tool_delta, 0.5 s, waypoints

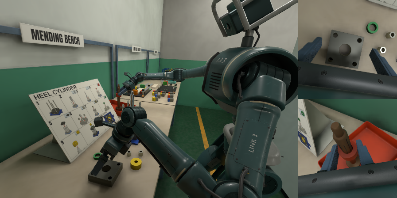R -210 290 1030, -71 57 -41, -50 0 86, 39. L -136 362 421, -48 87 13, 25 0 97, 107. Base. Camera 430, 2 30 95, 100 -5 0

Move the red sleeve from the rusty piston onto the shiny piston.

R605482426500500500495 L500500500 B500500500
